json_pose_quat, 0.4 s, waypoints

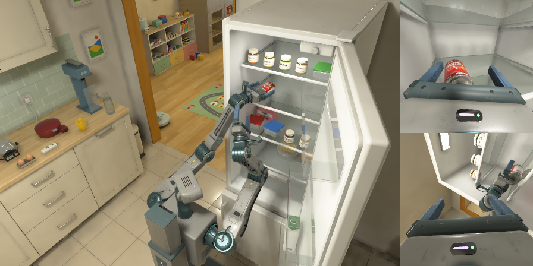R 397 -141 1484, 77 40 50, 59 -15 -79, 110. L 725 -89 1450, 96 -29 3, -29 -96 -7, 110. Camera -630 -731 2264, 61 52 -60, 60 -79 -7
{"right": {"position": [0.397, -0.141, 1.484], "rotation": [0.630, -0.472, 0.167, -0.593], "gripper": 0.110}, "left": {"position": [0.725, -0.089, 1.450], "rotation": [0.080, 0.686, -0.127, 0.712], "gripper": 0.110}}

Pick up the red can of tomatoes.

{"left": {"position": [0.767, -0.075, 1.401], "rotation": [0.053, 0.728, -0.059, 0.681]}}
